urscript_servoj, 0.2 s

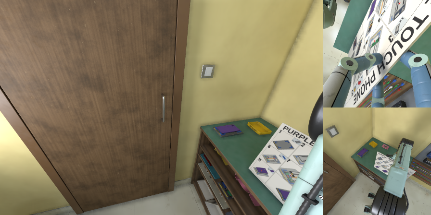R joints 100 11 90 12 81 6, -51 -448 279, 0 0 -100, -31 -95 0, 16, tips 0 2 144, 18 14 150, -19 14 150. Torso joints 143. Base. Head -33 29. Camera 61 161 620, 74 -47 -48, -54 -84 0
servoj([1.7522, 0.1923, 1.5709, 0.2011, 1.4176, 0.1015])
rq_move(226)
set_thumb([0.000, 0.002, 0.144])
set_index([0.018, 0.014, 0.150])
set_middle([-0.019, 0.014, 0.150])
set_torso([0.143])
set_base([0.000, 0.000, 0.0000])
set_head([-0.5696, 0.5042])

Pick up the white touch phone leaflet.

servoj([1.7533, 0.2187, 1.5467, 0.1991, 1.4152, 0.1001])
rq_move(224)
set_thumb([0.000, 0.019, 0.130])
set_index([0.014, 0.004, 0.148])
set_middle([-0.016, 0.004, 0.148])
